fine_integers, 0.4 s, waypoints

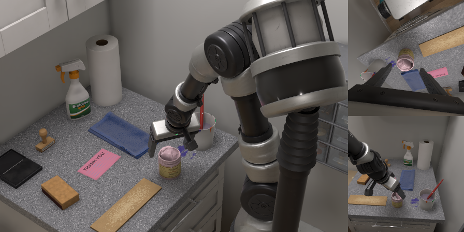R 414 -142 1016, 36 -25 -90, 57 83 0, 98. Camera -378 891 2149, 47 -63 -61, -81 -59 -1
41398,-14158,101555,7975,25798,-1904,9832

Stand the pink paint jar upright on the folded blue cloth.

41577,-14684,98165,8011,25825,-1953,9832
